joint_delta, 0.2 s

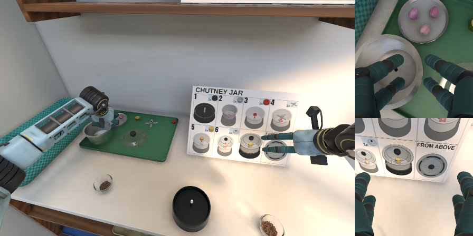R joints 43 60 -31 122 -125 82 -55, 538 -251 191, 63 11 -77, 17 -99 0, 112, tips 19 -66 131, 19 66 131, -19 66 131, -19 -66 131. L joints 56 55 -50 80 -135 78 -49, 618 455 94, 42 30 -86, 42 -90 -11, 26, tips 19 22 130, 19 -21 130, -19 -21 130, -19 22 130. Torso joints 687. Base. Head 12 38. Camera 138 18 560, 77 16 -62, 21 -98 0

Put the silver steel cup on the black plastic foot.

Rt500500500i500500500m500500500r500500500 L465496488489484450518488t500497499i500504499m500504499r500495499 B500500500 E501500
